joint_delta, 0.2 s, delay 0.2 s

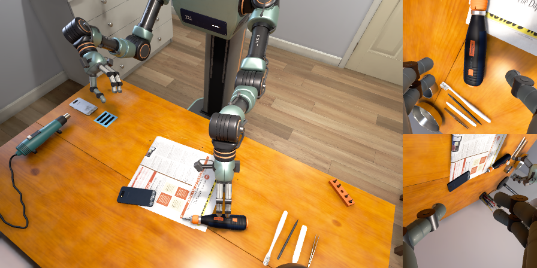R joints 40 1 93 -131 98 99, 634 -71 219, 34 74 -58, -38 67 63, 59, tips 0 -38 145, 12 37 147, -12 37 147. L joints 54 15 58 -2 -90 16, 721 431 112, 35 25 -90, -82 -39 -42, 88, tips 0 53 145, 12 -52 147, -12 -52 146. Torso joints 588. Camera 1020 521 799, -54 -31 -78, -52 85 2

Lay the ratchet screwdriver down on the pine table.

R501500499500500500501t500500500i500500500m500500500 L520500555497423493502t500501500i500499500m500499500
